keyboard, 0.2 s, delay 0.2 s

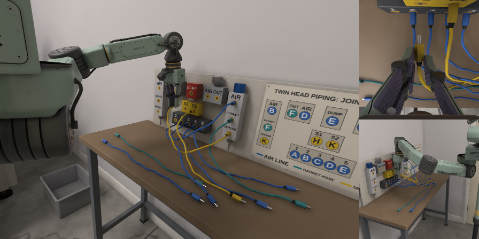R -10 154 745, 10 99 13, 79 0 -62, 14. Base. Camera 353, 2 29 96, 100 -8 0

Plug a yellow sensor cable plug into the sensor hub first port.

> d1 f2 x14
